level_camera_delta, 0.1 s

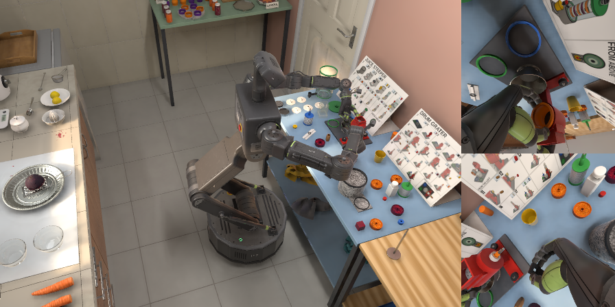R 661 1454 1480, -8 59 80, 58 69 -44, 18, tips 15 30 124, 23 63 125, 6 63 125, -10 43 56, -22 42 51. L 705 1453 1651, 28 3 -96, 26 -97 5, 49, tips 14 -15 124, 24 -80 125, 6 -79 125, -10 -43 56, -22 -42 51. Base. Camera 1569, 0 72 69, 100 0 0

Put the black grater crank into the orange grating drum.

R531500492517492497485t503527490i499486496m499486494r500499500l501499501 L500500499500500500485t503464490i498520496m499518495r500500500l501500500 B500500500
